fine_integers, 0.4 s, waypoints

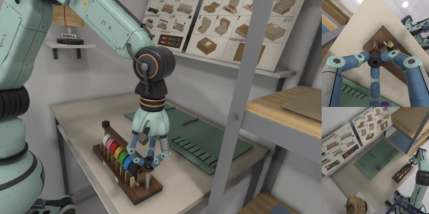R 251 -385 125, 0 0 -100, -23 97 0, 22, tips 0 -20 146, 17 10 146, -16 9 146. Base. Camera -11 -727 450, 60 71 -37, 78 -62 8
25055,-38492,12458,-3663,31173,-42,2206,0,-1984,14565,1662,966,14572,-1590,851,14551,0,0,0

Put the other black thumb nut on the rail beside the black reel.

25053,-38482,12006,-3657,31173,-49,716,0,-898,14073,331,210,13925,-358,-7,13850,-4,-5,0
